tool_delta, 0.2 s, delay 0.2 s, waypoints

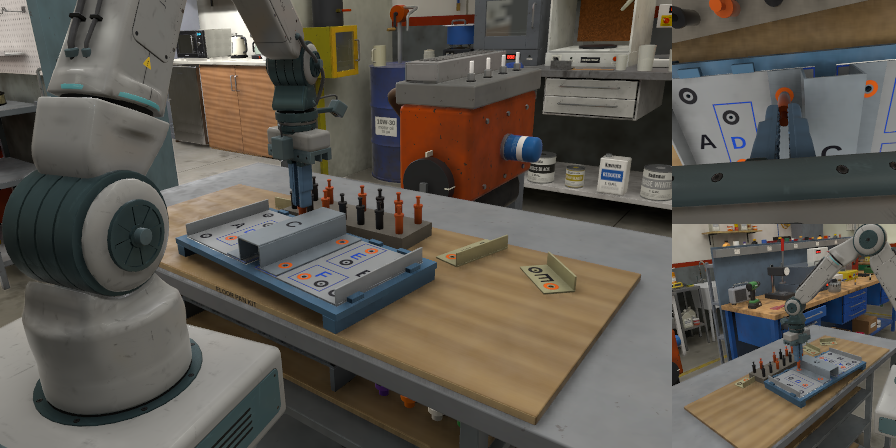R -73 291 919, -1 100 0, 69 1 -72, 8. Camera 1254, -2 35 94, 100 5 0

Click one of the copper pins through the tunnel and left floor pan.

R500500507499500500492
